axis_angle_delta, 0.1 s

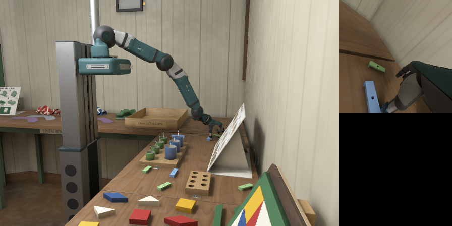R 660 336 26, 21 12 -97, 86 45 24, 59, tips 14 -3 124, 15 98 125, 6 44 74. Base. Camera 534 -1296 456, -11 98 -17, 99 11 0

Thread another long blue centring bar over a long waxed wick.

position: -2.9 0.6 -0.2; rotation: -0.05 0.04 1.00 1.8; gripper: 6.0; thumb: 0.1 -0.1 0.0; index: 0.0 0.0 0.0; middle: 0.0 0.0 -0.1
base: 0.0 0.0 0.0
